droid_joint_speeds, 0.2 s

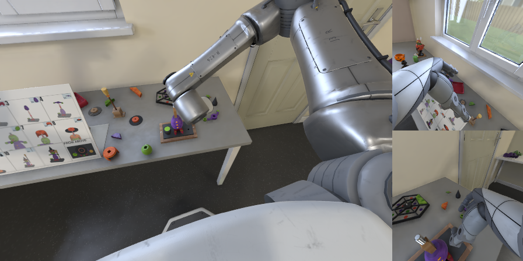R joints 101 46 -105 124 -123 90 4, 548 -146 106, 47 23 -85, 37 -93 -5, 29, tips 14 19 122, 17 81 123, 7 47 80, -11 44 71. L joints 68 88 -21 107 -106 88 -77, 601 352 473, 54 -45 -71, -61 -79 5, 104, tips 9 10 133, 25 -112 135, 6 -113 135, -11 -113 131. Torso joints 621. Base. Camera 126 -21 552, 57 -19 -80, -31 -95 0

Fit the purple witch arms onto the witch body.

[-0.10, -0.10, 0.08, -0.27, 0.34, 0.31, 0.37, 0.74, 0.000, 0.000, 0.000, -0.001, -0.009, -0.001, 0.000, 0.000, 0.000, 0.000, 0.000, 0.000, 0.00, 0.00, 0.00, 0.00, 0.00, 0.00, 0.00, 0.00, 0.000, 0.000, 0.000, 0.000, 0.000, 0.000, 0.000, 0.000, 0.000, 0.000, 0.000, 0.000, 0.000, 0.000, 0.000, 0.00]
